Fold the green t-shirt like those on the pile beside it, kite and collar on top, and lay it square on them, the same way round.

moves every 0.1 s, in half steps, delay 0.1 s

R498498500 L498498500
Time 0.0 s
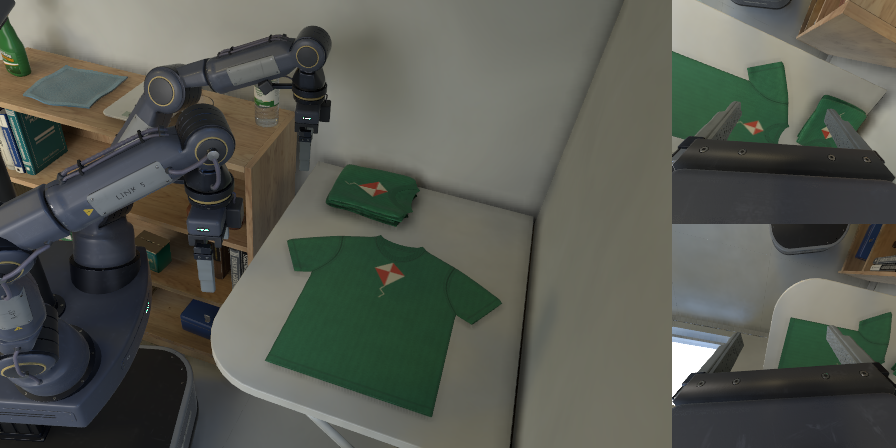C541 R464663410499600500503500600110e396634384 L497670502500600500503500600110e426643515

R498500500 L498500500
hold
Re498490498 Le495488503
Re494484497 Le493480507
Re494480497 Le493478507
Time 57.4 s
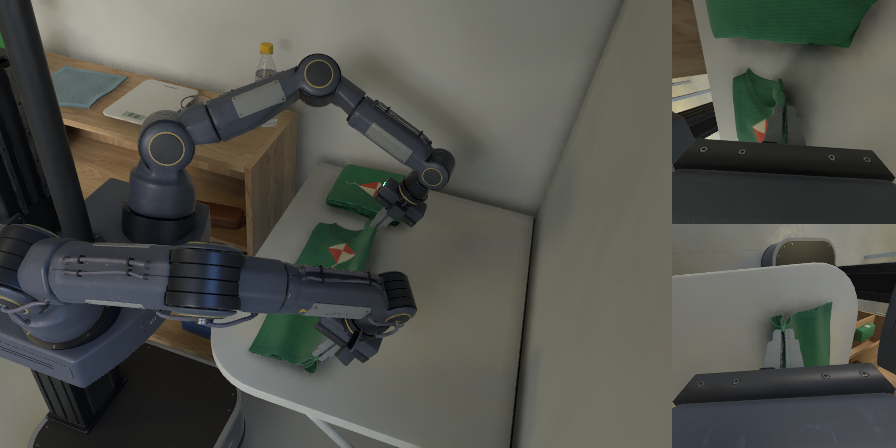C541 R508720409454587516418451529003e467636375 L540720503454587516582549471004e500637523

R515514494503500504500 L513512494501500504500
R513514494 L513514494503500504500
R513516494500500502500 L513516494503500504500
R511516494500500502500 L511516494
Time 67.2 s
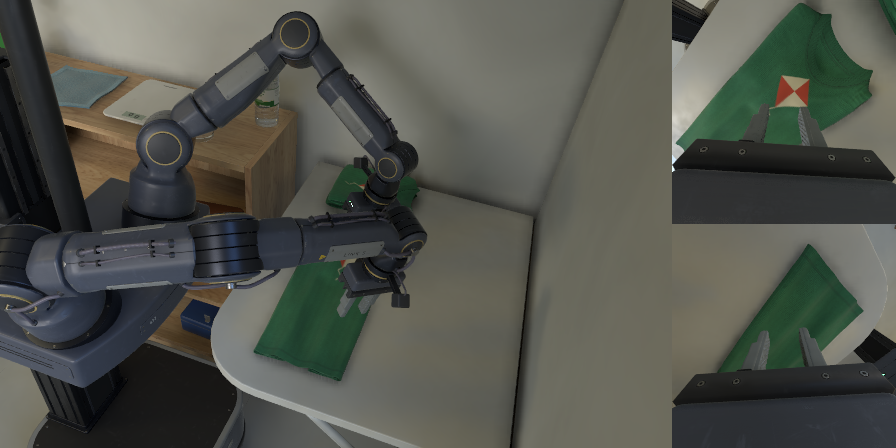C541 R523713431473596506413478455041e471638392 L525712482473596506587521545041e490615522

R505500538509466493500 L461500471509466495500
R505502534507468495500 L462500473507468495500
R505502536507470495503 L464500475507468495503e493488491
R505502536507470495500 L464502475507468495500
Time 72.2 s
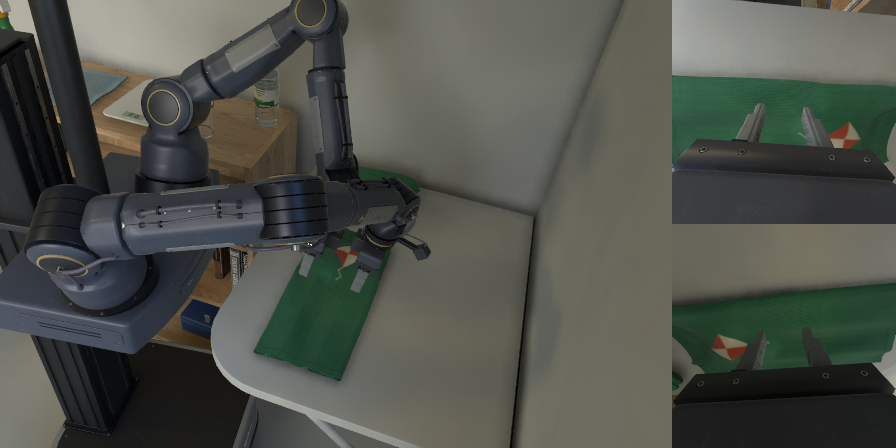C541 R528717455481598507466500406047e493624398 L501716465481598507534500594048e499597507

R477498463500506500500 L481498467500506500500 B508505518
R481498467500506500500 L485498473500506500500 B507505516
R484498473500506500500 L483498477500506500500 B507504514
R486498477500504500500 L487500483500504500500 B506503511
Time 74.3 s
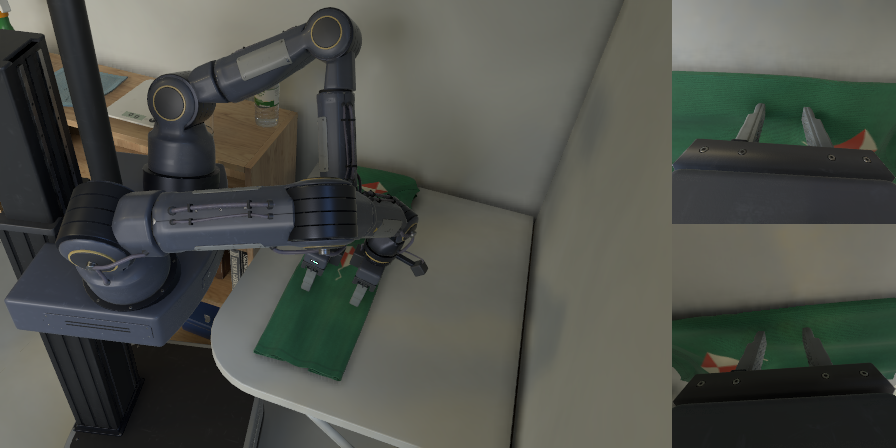C541 R529728455480598507467500406047e503625398 L503728464480598507533500594048e506606505

R498510500 L498512500
R498512500 L498510500
R500512500 L498510500
R498510500 L498510500
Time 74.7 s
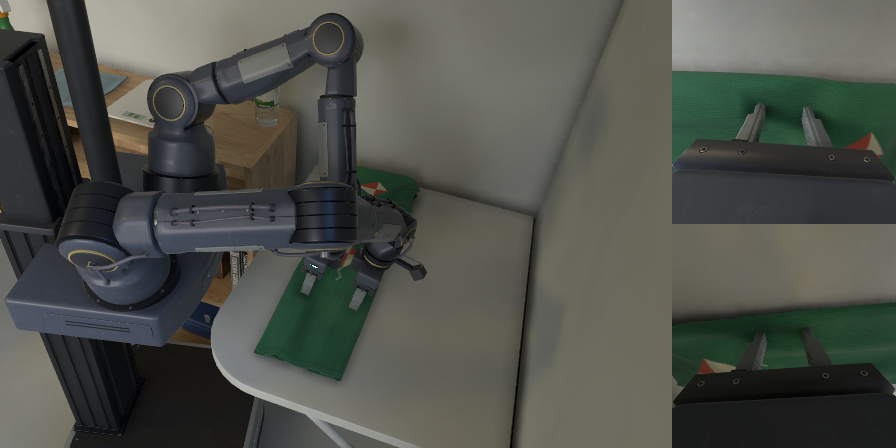C541 R529731455480598507467500406047e504627399 L503730464481598507533500594048e507608504

L498506500
hold
R498504500
hold
R498502500500500500497 L498504500500500500497
hold
R498504500
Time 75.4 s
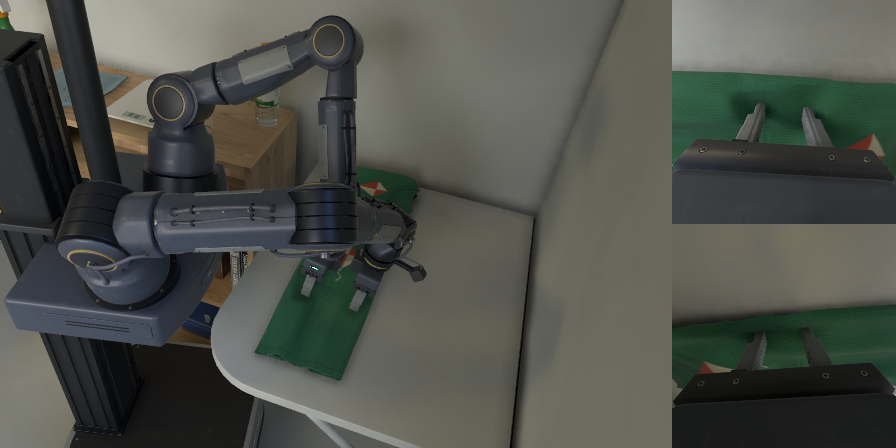C541 R529731455480598507466500406047e504628399 L503731464481598507533500594048e508609503

hold
hold
hold
R496504500500500500495 L498504502500500500494
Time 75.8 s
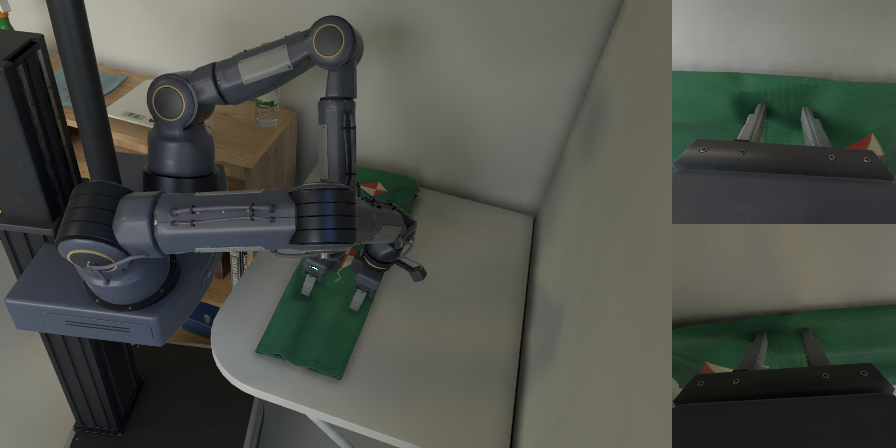C541 R529731455480598507466500406044e504628399 L503731464481598507533500594045e508609503

hold
hold
R496504500500500500495 L498504502500500500495
hold
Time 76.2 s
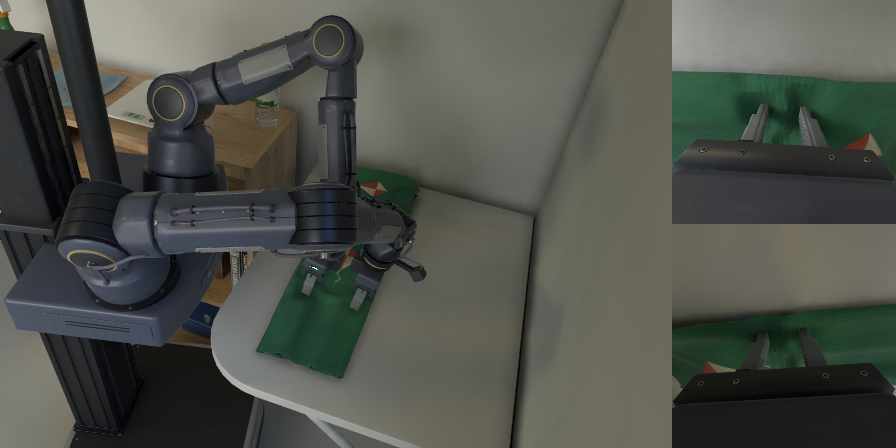C541 R529731455481598507466500406035e504628399 L503731464481598507533500594035e508609503

hold
R496504498500500500495 L498504502500500500495
hold
hold
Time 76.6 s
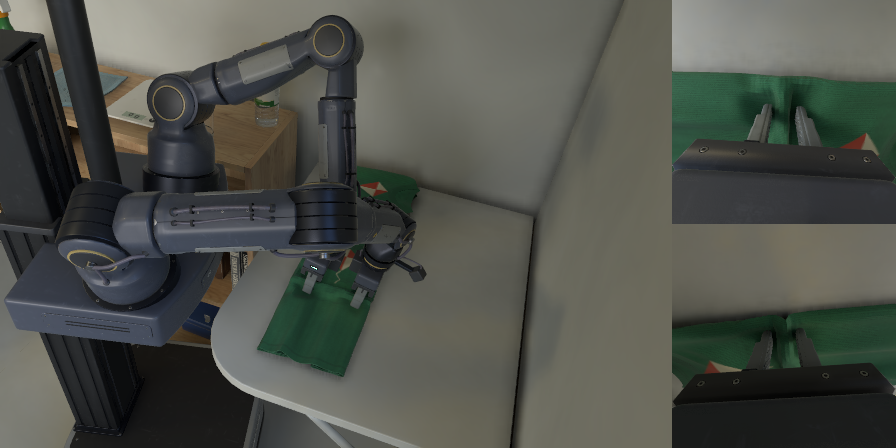C541 R529731455481598507466500406030e504627399 L503731464481598507533500594030e508609504

R498504500500500502494 L498504502502500500494
hold
hold
hold
R496504500500500500495 L498504502500500500495
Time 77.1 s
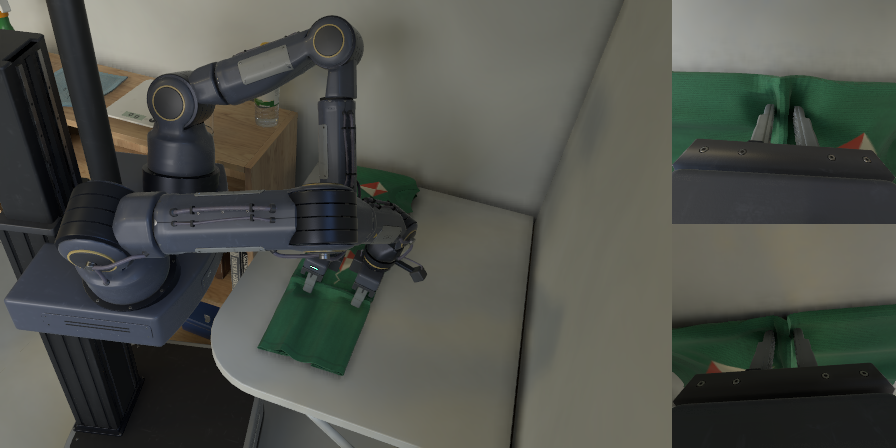C541 R529731455480598507466500406024e504628399 L503731464481598507533500594025e508609503

hold
hold
hold
R496504498498498500494 L498504500500500500494
hold
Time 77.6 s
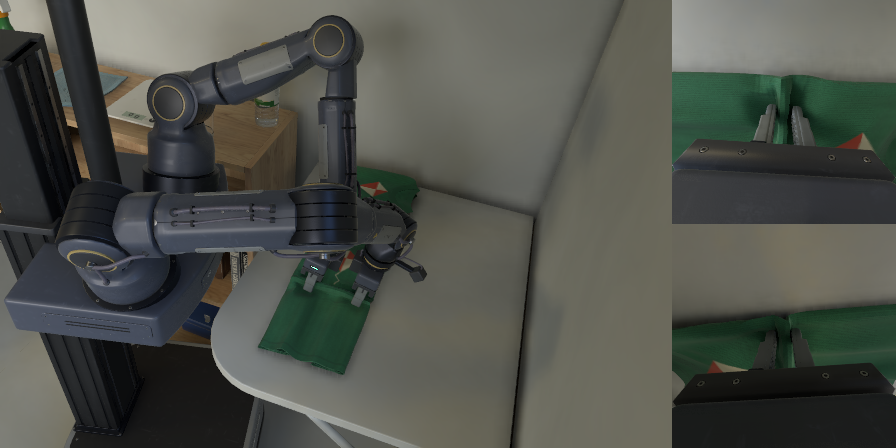C541 R529731455480598508466500406020e504628399 L503731464481598507533500594020e508609503

R496504500500500500500 L498504502
hold
R496504500500500500495 L498504502500500500495
hold
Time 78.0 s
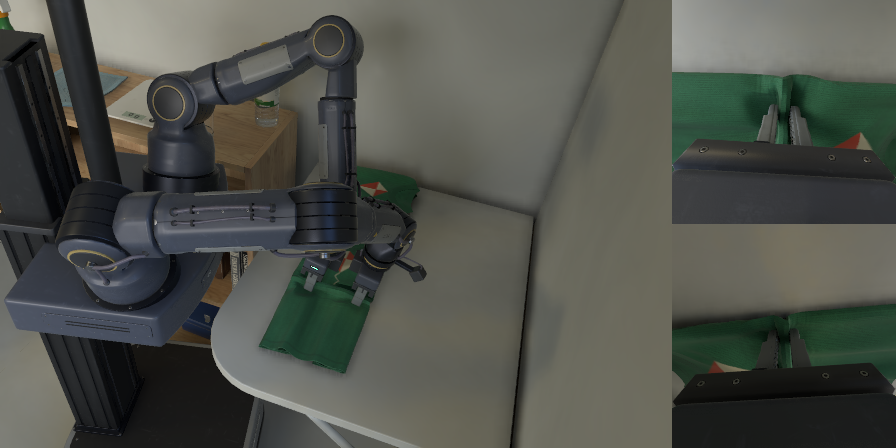C541 R529731455481598507466500406015e504628399 L503731464481598507533500594015e508609503

hold
hold
R496504500500500502496 L498504502500500500496
hold
R498504500500500500500
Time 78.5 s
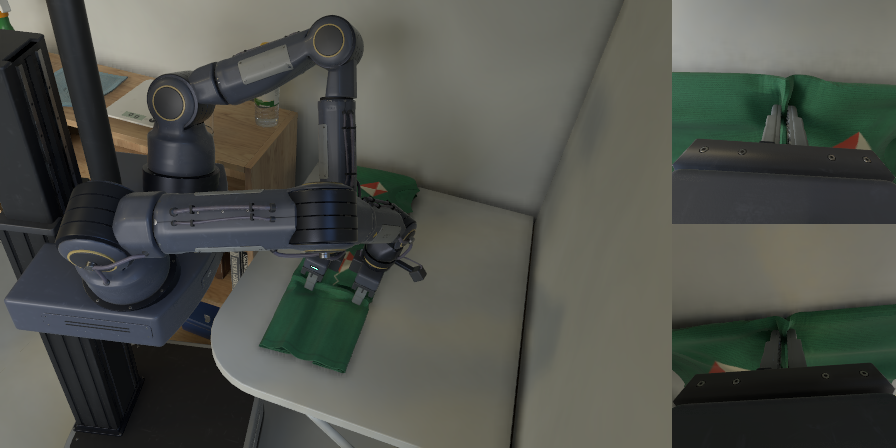C541 R529731455480598507466500406008e504628399 L503731464481598507533500594008e508609503

hold
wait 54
R496494500 L498494502
R496484500 L496484502
R498474500 L496474502
